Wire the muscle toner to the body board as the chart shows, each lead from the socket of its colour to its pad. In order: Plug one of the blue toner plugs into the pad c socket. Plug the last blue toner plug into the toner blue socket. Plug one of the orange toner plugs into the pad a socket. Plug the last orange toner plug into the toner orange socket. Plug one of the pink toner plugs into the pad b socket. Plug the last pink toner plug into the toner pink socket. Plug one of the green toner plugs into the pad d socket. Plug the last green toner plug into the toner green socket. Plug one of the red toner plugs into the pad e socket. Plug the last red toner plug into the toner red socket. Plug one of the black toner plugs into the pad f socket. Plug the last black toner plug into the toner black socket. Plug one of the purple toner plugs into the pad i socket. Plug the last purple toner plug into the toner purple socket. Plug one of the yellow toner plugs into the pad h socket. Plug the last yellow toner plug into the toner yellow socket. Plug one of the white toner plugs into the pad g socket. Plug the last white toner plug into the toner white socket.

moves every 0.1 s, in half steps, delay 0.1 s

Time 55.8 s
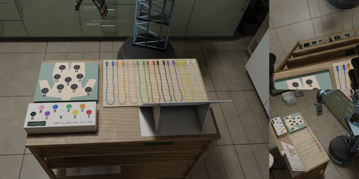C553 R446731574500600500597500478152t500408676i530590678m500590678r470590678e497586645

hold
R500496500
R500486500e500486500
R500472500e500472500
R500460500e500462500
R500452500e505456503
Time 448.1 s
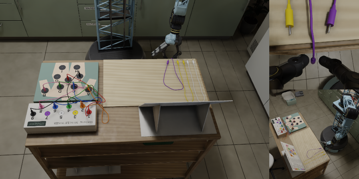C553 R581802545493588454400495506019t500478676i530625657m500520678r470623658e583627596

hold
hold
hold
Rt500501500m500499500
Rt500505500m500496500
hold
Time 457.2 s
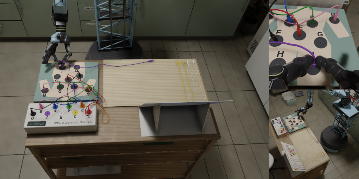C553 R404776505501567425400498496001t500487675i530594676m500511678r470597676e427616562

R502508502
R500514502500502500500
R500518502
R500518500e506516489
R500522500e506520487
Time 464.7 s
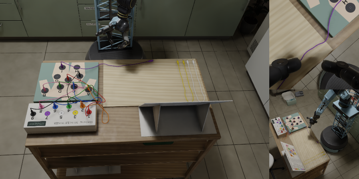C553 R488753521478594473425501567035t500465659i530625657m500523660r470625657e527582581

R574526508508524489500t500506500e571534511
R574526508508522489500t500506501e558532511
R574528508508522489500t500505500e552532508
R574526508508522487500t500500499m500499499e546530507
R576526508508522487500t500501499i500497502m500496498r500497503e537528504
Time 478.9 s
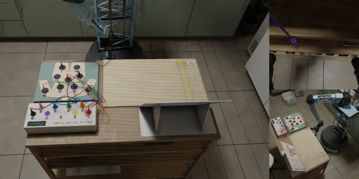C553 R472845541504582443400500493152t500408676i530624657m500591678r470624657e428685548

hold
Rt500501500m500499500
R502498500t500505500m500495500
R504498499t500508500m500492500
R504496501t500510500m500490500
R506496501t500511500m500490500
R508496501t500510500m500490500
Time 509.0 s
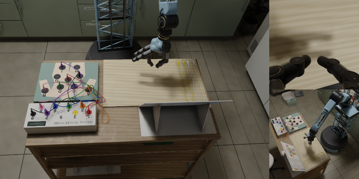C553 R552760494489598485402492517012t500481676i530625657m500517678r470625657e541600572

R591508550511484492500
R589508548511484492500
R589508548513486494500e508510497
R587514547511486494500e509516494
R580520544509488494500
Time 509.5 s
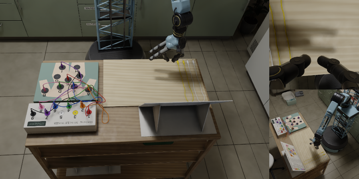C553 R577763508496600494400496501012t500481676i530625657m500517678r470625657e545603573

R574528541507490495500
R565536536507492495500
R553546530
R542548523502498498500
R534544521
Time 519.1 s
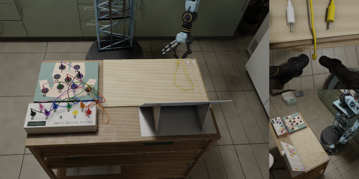C553 R599800549491590458401495510019t500477676i530624658m500520678r470623658e601635632

hold
Rr500501500
hold
hold
R497502496496498501500
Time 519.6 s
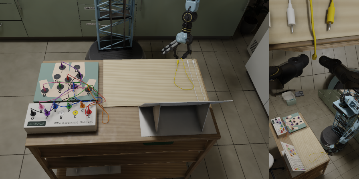C553 R599799549491590458401495510019t500477676i530624657m500520678r470625656e601635632

R495506493494496499500
R494512491494494499500
R494516489496494499500
R496514490
R499508494498500500500
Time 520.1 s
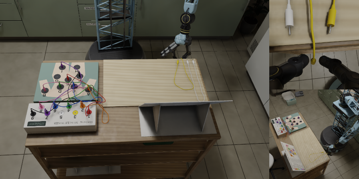C553 R598803546493589454400496506019t500477676i530624657m500520678r470625657e603640633

R500504498
hold
hold
Rt500502500m500498500
Rt500506500m500495500
Rm500495500
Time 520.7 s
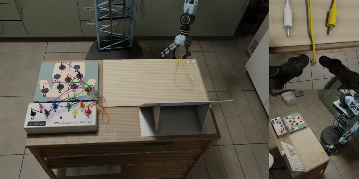C553 R598803546493588453400496507018t500478676i530624657m500520678r470625657e603641634

Rt500506500m500494500
Rt500506500m500494500
Rt500506500m500494500
Rt500506500m500494500
Rt500502499m500496498
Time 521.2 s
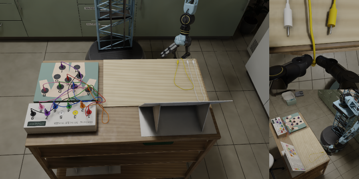C553 R598803546493588453400496507004t500485676i530624657m500513679r470625657e603641634

Rt500507497i500498502m500490495r500497503
Rt500509496i500493506m500486494r500492507
Ri500491508m500486495r500491508
Ri500491507r500491507
Ri500491506r500491507
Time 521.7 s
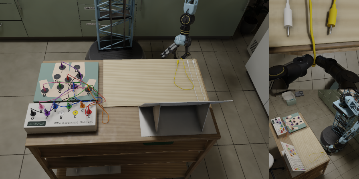C553 R598803546493588453400496507001t500487676i530618663m500511679r470618663e603641634

Rt500509496i500493505m500486494r500492505
Rr500493505
R500498500t500510496i500501499
R500492500r500494503
R498482500r500498501
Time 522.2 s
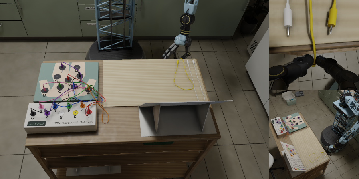C553 R598803546493588453400496507001t500487676i530605672m500511679r470608670e603640634

R498470502
R500460502i500504497r500496502
R499446504
R497434505
R490424504r500497502
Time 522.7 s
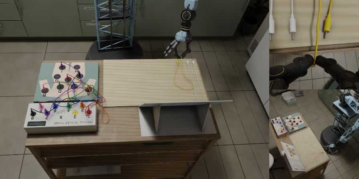C553 R598792547493588453400496507001t500487676i530602674m500511679r470601674e600628636

R482418499r500497501
R475414494
R466414493
R456416491r500497501
R445420487
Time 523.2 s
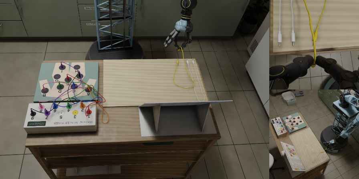C553 R592769546493588453400496506001t500487676i530601674m500511679r470597675e590607638

R434428482
R428436479498502500500
R421448478
R417460477496504501500
R411474474494504501500
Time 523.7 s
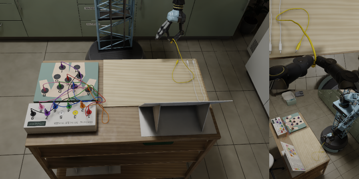C553 R575753542493588453400496507001t500487676i530601674m500511679r470595676e579592634

R405484475494504503500
R400494474494504503500e484496464
R398498472494506501500e487502458
R398500474494506501500e484504452
R398500474492506501500e483506446
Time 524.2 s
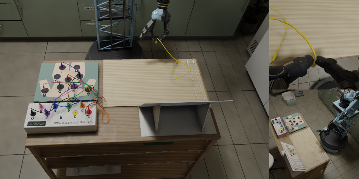C553 R546748534490585448401496512001t500487676i530601674m500511679r470595676e571588621

R396500472492506501500e480508442
R396500472492506501500e478510441
R398502472492506501500e476512439
R398502474492504501500e473514435
R398500474494504501500e469514434
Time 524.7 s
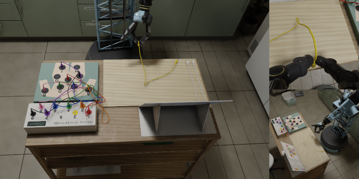C553 R517749527487581443402496517001t500487676i530601674m500511679r470595676e563591603

R398500474494506501500
R398500472492506501500
R396500472492506503500e460522431
R396500472492506501500e456522432
R398500474494504501500e451524433
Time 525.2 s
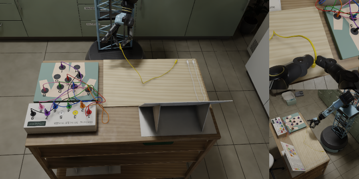C553 R492749520483577439402495521001t500487676i530601674m500511679r470595676e554595588

R398502474494504501500e449524433
R398500472492506501500e445524436
R398500472492506501500e441526439
R398500474492504501500e438526441
R399502476494504501500e436526444
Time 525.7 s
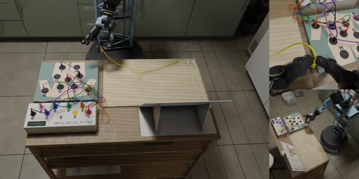C553 R461749512479573435404496527001t500487676i530601674m500511679r470595676e535602567

R403504475494506501500e439530449
R411512476494506501500e443534450
R421520478494504501500e448542452
R432528483e454548455
R443536487496502501500e461552458
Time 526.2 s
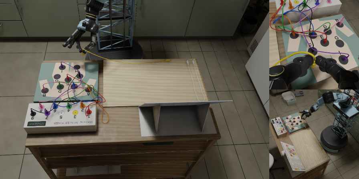C553 R438752506476569432405497530001t500487676i530601674m500511679r470595676e522610556

R456540489e468556463
R468542491e477552469
R479538493e484544476
R486532498e487536482
R490524500e492526487
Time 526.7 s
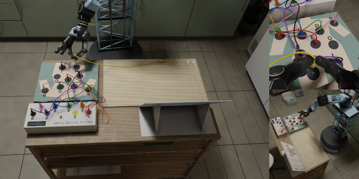C553 R427762503476568431405497531001t500487676i530601674m500511679r470595676e514623547

R494514499e497518492
R498508498
hold
hold
hold
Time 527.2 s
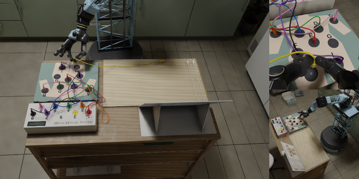C553 R425766503475568431405497531001t500487676i530601674m500511679r470595676e513627545

R503504504
R503512508498500500500
R506522513
R507526515498500500500
R506526511
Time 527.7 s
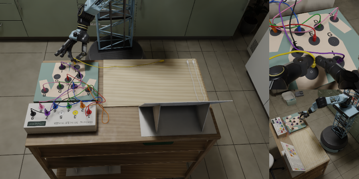C553 R426769504475568431405497531001t500487676i530601674m500511679r470595676e513630544

R503522508e509530494
R503518504e512526496
R502516502e503520495
R500512500e499512496
R498510500e497510496
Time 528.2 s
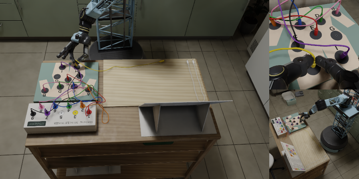C553 R427774506475567430405497531001t500487676i530601674m500511679r470595676e514637543

Re498504498
hold
hold
R500502500500502502500
R500506500
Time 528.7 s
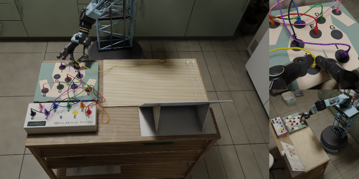C553 R427776506475567430405497531001t500487676i530601674m500511679r470595676e515638542

R502510502
R500514502500500502500
R500516500
R502518500
R500522500
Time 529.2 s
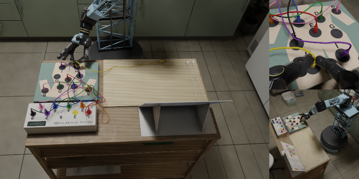C553 R427777506473566430405496532001t500487676i530601674m500511679r470595676e516640542

R500526502
R500520502
R498522500
hold
hold
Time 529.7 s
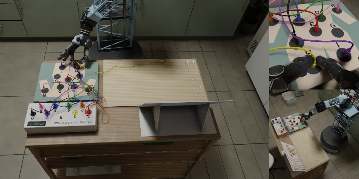C553 R427779506473566429405496532001t500488675i530601674m500512678r470595676e515642541

R500510502
R500502502t500508497i500509494e502498502
R498502500t500504498m500491496r500507496e506500501
Rt500496499i500516489m500501498r500517491e502502500
Rt500490500i500521483m500508500r500523487
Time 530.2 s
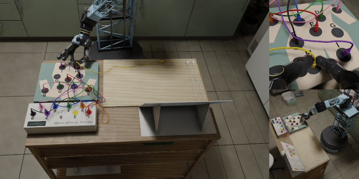C553 R427779506473566430405496532002t500487676i530606671m500512678r470601673e516642542

Rt500490500i500518485m500509500r500520487
R500502502t500490501i500511491m500509501r500514489
Rt500496500i500507494m500504500r500509493
Rt500499500i500503497m500501500
Ri500503497
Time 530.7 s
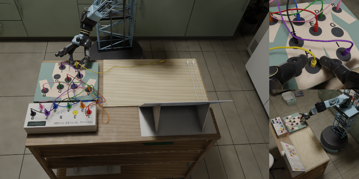C553 R427779506473567430405496532021t500477676i530623659m500521678r470625657e516642542

Ri500502498
Ri500505496
hold
Ri500503497
R500498502
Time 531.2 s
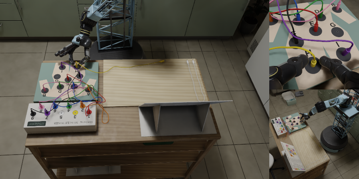C553 R427779506474567430405496532021t500477676i530624657m500521678r470623658e516642542

R503492506
R506486513
R510472523
R512454526e515458516
R516436522e520438525
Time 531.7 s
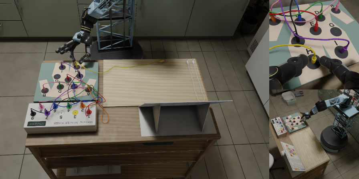C553 R429773511473567430405496532021t500477676i530625657m500521678r470623658e518636544

R519422515e518420534
R520416509e515408542
R517418503e513408544
R512436502e508430537
R508458501
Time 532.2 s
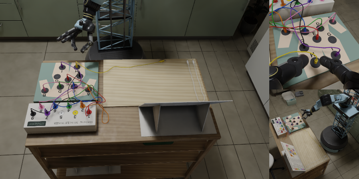C553 R434752513473567430405496532021t500477676i530625657m500521678r470623658e522614554

R504482499
hold
hold
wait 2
Rt500490504m500510503
Rt500471507m500532506
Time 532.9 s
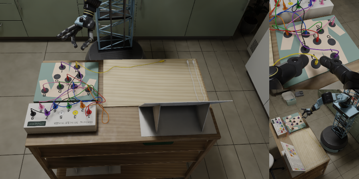C553 R435750513474567430405496532023t500476676i530625657m500522679r470623658e522611556

Rt500443504m500549504
Rt500440497m500558497
Rt500457494m500542494
Rt500478494m500524494
Rt500488496
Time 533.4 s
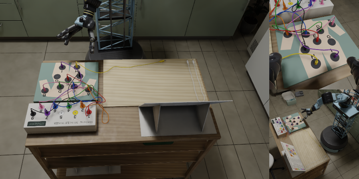C553 R435750513474567430405496532147t500415679i530625657m500585680r470623658e522611556

Rt500492497m500503499
R502500500500502500500t500498499m500499500
R508498501t500504499m500495500
R516498501502504498500t500508500m500491500
R529500503506506497500t500510500m500490500
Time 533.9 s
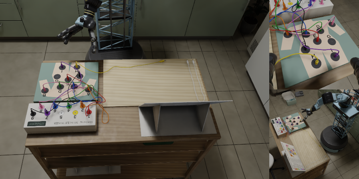C553 R436749514473567431406496534148t500413676i530625657m500585678r470623658e523610557

R541500503506508497500t500510500m500489500
R554498507506508497500t500509500m500489500e546478535
R564498508506506497500t500507499m500489499e555480540
R574498508506508497500t500506499m500489499e560478547
R583500509506510497500t500506499m500489500e564476554
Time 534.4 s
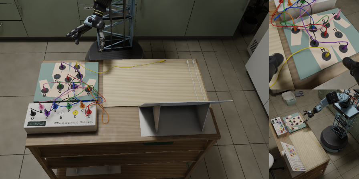C553 R452749515470572437408497540119t500425676i530625657m500567678r470623658e536603567

R587500510508512497500t500507499m500489500e563474561
R587498510509514494500t500508500m500489501e557472564
R587498510509514494500t500509500m500488500
R588498508511514494500t500509500m500488499
R588500508511516494500t500509500m500488494
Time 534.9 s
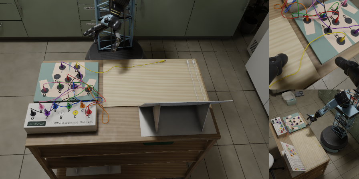C553 R476749518467578447414498551091t500436676i530625657m500551678r470623658e551596583

R586500508511518494500t500509500m500489489
R586502508513518492500t500509500m500489485
R584504508513518492500t500510500m500490487
R580508507513518492500t500510498m500490492
R580512507513518492500t500510493m500490497
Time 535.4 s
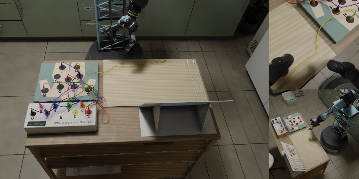C553 R499750521464585462424498565061t500448676i530625657m500533661r470623658e561594596

R578518506513518490500t500511488m500490499
R574520506510518488500t500511485m500495500
R572522506510518488500t500511487m500495500
R572526506510518486500t500510492
R572528506510518484500t500508497
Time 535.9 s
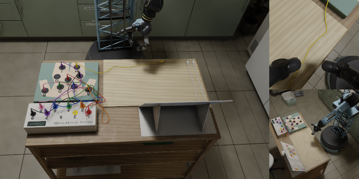C553 R520756523468592476437498578033t500466658i530625657m500523660r470623658e566597599

R570526505510518484500t500506500
R572526506508518485500t500505501e505514491
R572526506507518483500t500506501e502514489
R572526508507518481500t500502500i500498501m500497499r500501499
R568526507507518481500i500500501m500499500
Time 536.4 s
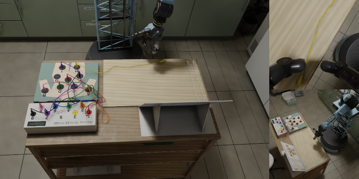C553 R541764525479597488452501588024t500474658i530624657m500521660r470623658e568601597

R564526506509518480500t500502500r500502498
R559526504509518480500t500503499i500499501m500497499r500501499
R551526504507518483500t500501500i500501500m500501500r500502498
R541524503507516483500t500502500r500503497
R533524503506512485500m500502501
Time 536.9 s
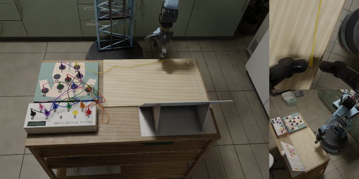C553 R557771527493600497468501595021t500475658i530625657m500520659r470622660e564604590

R522524500504508489500
R514524502503506491500
R512522502
R508522499
R508524501
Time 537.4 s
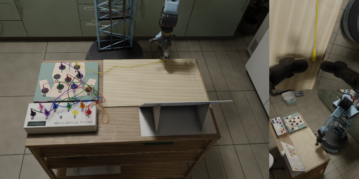C553 R561777527499600499472500596021t500476658i530625657m500521660r470622659e562607585

R507522503500500498500
R506518501
R504514501
R504512501
R504508501
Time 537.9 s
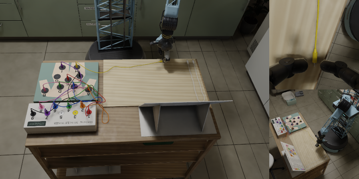C553 R563783528500600499472500596021t500476658i530625657m500521660r470622659e563611582

R502504500
hold
hold
R500508502
R501518504502498500500
R503528504
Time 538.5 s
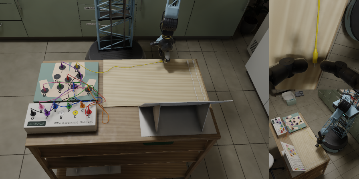C553 R564784528500600500472500596021t500476658i530625657m500521660r470622659e563613581

R503532504
R503530506500498500500
R503522504
R500516502
R500510500
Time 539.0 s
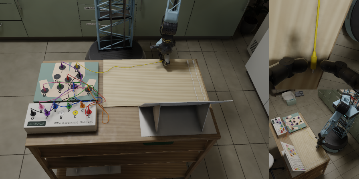C553 R565792529500600500471500596021t500476658i530625657m500521660r470622659e564619578

hold
hold
Rt500502500m500498500r500503497
R498500500t500505500m500495500
hold
Rt500504500m500495500r500503497
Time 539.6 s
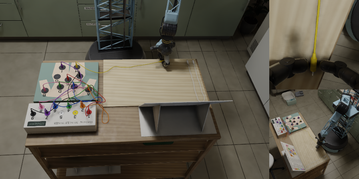C553 R565793529500600500471500596016t500479658i530625657m500519660r470622660e564619578

Rt500504500m500495500
Rm500495500
Rt500504500m500495500
Rt500501500m500498500
Rt500500499i500498502m500497498r500503497
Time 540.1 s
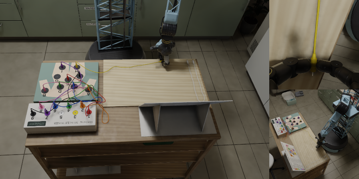C553 R565793529500600500471500596006t500483658i530625657m500513661r470621660e564619578

Rt500501498i500494505m500495497r500499501
Rt500502498i500493506r500496504
R500496500t500504498i500492506m500495498r500494505
R500490500i500492506r500494505
R500486500i500492506r500494504
